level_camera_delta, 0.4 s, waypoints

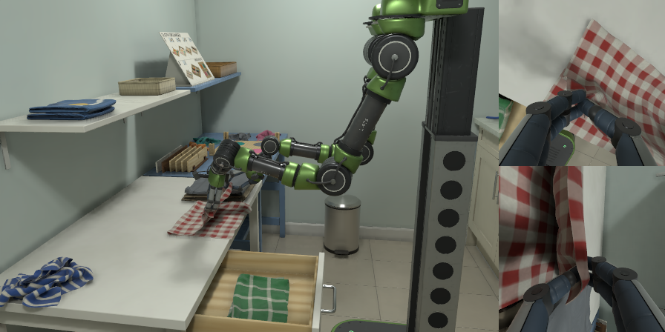R -103 554 1650, -91 41 -12, -40 -91 -6, 0, tips 0 -2 145, 12 4 147, -12 4 147. L -154 553 1428, -25 97 6, -25 -12 96, 0, tips 0 3 145, 12 -3 147, -12 -4 147. Base. Camera 1451, -1 28 96, 100 3 0

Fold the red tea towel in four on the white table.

R505506499t500525484i500481489m500478488 L505506498499500498500t500475484i500520488m500521489 B500500500
